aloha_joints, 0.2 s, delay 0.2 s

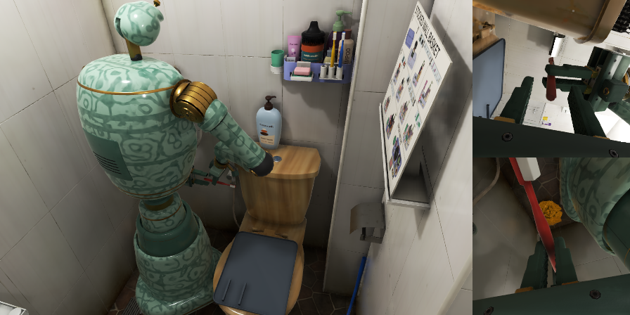R joints 28 36 -76 103 60 -68 -17, 271 -82 219, -6 34 -94, -99 -16 0, 11. L joints 4 5 -30 48 145 -77 149, 264 -30 217, 18 -98 0, 2 0 100, 45. Torso joints 325. Base. Camera -608 -885 1228, 64 49 -60, 56 -83 -7
[0.072, 0.086, -0.530, 0.831, 2.537, -1.346, 2.596, 0.41, 0.494, 0.620, -1.323, 1.796, 1.055, -1.191, -0.292, 0.10, 0.325, 0.000, 0.000, 0.000]

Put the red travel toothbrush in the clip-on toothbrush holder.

[0.072, 0.086, -0.530, 0.831, 2.538, -1.346, 2.596, 0.41, 0.564, 0.788, -1.329, 1.990, 1.149, -1.371, -0.231, 0.00, 0.325, 0.000, 0.000, 0.000]
